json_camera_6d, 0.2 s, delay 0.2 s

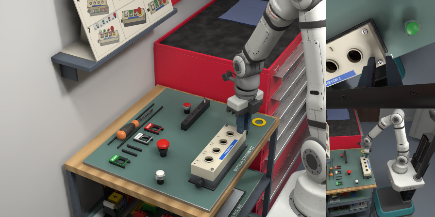R 247 60 1574, 2 84 55, 77 -36 52, 17. Base. Camera 1799, -3 -84 -54
{"arm": {"position": [0.247, 0.060, 1.574], "rotation": [-0.632, -0.413, 0.655, 0.775, -0.362, 0.518], "gripper": 0.017}, "base": [0.000, 0.000, 0.000]}

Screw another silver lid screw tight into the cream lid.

{"arm": {"position": [0.246, 0.049, 1.570], "rotation": [-0.649, -0.408, 0.642, 0.760, -0.373, 0.531], "gripper": 0.014}, "base": [0.000, 0.000, 0.000]}
